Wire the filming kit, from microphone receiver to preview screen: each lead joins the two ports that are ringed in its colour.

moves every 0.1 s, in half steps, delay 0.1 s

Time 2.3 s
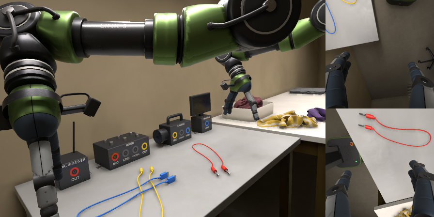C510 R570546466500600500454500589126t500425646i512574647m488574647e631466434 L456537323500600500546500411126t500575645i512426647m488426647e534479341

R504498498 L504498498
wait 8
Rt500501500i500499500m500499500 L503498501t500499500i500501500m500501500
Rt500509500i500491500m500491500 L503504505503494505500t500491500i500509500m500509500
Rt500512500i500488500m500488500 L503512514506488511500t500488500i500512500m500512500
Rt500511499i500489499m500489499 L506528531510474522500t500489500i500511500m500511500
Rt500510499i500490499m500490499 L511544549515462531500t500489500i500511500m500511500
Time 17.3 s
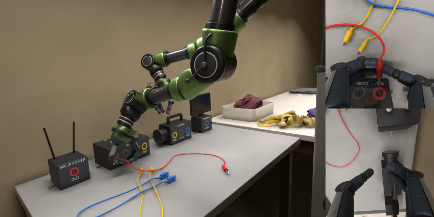C510 R496546511500600500432500573027t500477646i512521646m488521646e563466496 L457583449500600500423500437006t500511626i512489629m488488629e534497410

L500498504500502500500t500488493i500511495m500511495
L494498510t500486492i500512494m500513494
L486498517499504498500t500486491i500513493m500514493
L481498520t500486491
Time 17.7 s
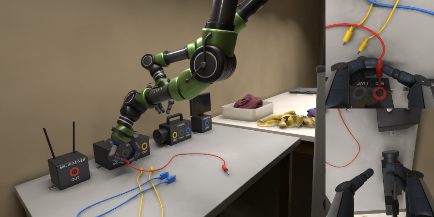C510 R496546511500600500432500573027t500477646i512521646m488521646e563466496 L456583450500600500422500437005t500511626i512489629m488488630e533496411

L479498523
L479498523498502501500
L479496525
L479496525
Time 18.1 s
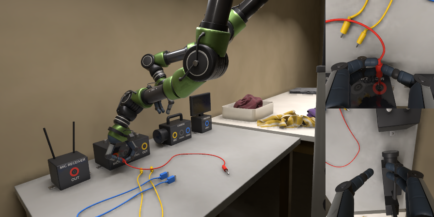C510 R496546511500600500432500573027t500477646i512521646m488521646e563466496 L452583454501600499421500438005t500511626i512489629m488488630e528494415

L481494524
R504498500 L480494527503500501500
L478490530504500503500
L476490531505500504500
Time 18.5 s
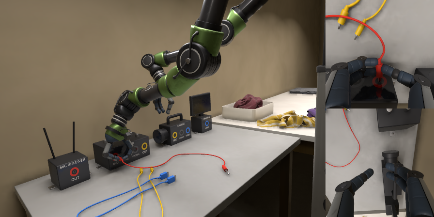C510 R496546511500600500432500573027t500477646i512521646m488521646e562466496 L449583457501600499421500438005t500511626i512489629m488488630e524493419

L470488537
L468488538505502504500
L474488532
hold
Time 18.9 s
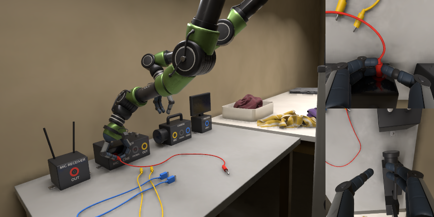C510 R496546510500600500432500573027t500477646i512521646m488521646e562465496 L447583459500600500421500439005t500511626i512489629m488488630e521491421

L485490522502500504500
L492494514500498500500
L498496505499498498500
L503500501498498496500
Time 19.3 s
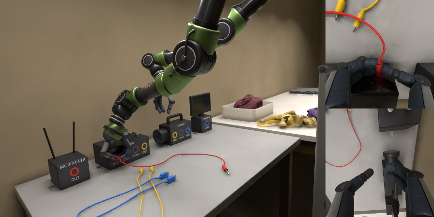C510 R496546510500600500432500573027t500477646i512521646m488521646e562465497 L447583459500600500421500439005t500511626i512489629m488488630e522491421

L505500502
L504498503497500499500
hold
hold
